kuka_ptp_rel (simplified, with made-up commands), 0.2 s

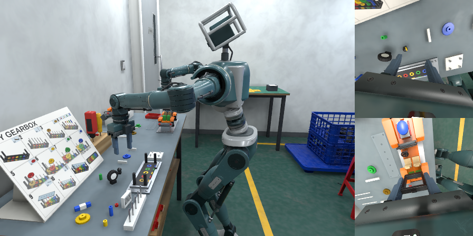R joints 97 38 -96 109 -85 87 -34, 423 -128 961, -1 -1 -100, -97 -26 1, 51. L joints 77 90 -85 106 -92 82 1, 359 475 904, 0 -1 -100, -25 -97 1, 61. Torso joints 381. Base. Camera -194 1233 1298, 36 -89 -27, -93 -37 -1

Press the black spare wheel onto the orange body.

R: GRIP(41.3)
L: PTP_REL {A1 -1.51, A2 1.77, A3 0.06, A4 -6.88, A5 1.34, A6 -1.63, A7 -10.70}
